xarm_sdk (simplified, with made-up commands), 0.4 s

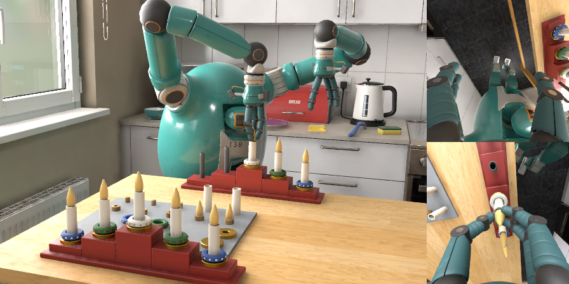R 349 -148 181, -1 0 -100, -46 89 0, 8, tips 0 -12 146, 12 14 147, -12 11 147. L 350 155 251, 1 0 -100, 19 -98 0, 126, tips 0 75 145, 12 -74 147, -12 -74 147. Base. Camera 1485 -1167 467, -78 60 -20, 61 79 1
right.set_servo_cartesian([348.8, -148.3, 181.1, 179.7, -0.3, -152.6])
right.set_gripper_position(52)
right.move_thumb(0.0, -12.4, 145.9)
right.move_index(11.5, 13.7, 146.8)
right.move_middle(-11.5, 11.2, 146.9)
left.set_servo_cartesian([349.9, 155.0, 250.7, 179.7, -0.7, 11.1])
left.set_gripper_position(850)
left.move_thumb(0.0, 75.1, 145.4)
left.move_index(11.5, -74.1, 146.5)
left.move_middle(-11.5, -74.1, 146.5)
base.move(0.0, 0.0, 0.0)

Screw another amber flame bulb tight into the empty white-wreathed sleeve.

right.set_servo_cartesian([350.2, -146.2, 181.3, 179.5, 0.2, -104.8])
right.set_gripper_position(119)
right.move_thumb(0.0, -18.0, 146.1)
right.move_index(11.5, 19.6, 146.9)
right.move_middle(-11.5, 17.0, 146.9)
left.set_servo_cartesian([349.9, 154.6, 250.7, 179.7, -0.7, 11.1])
base.move(0.0, -0.1, 0.0)
